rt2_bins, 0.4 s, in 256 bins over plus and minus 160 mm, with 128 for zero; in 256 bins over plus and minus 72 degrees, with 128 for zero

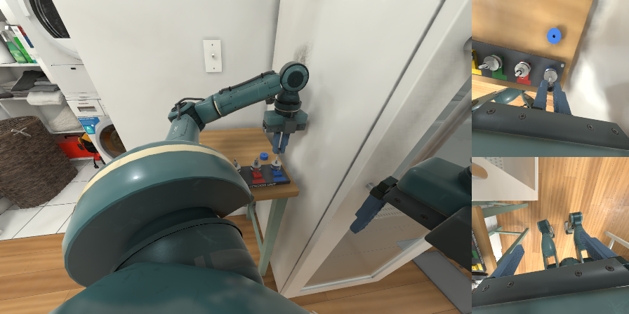R 283 56 167, 0 0 -100, 0 -100 0, 110. L 370 401 104, 0 0 -100, 96 -29 0, 13. Base. Head 65 36. Camera 67 79 380, 34 73 -59, 90 -43 0

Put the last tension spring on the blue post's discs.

0 128 128 128 128 128 128 0 128 128 123 128 128 128 238 128 128 128 128 128
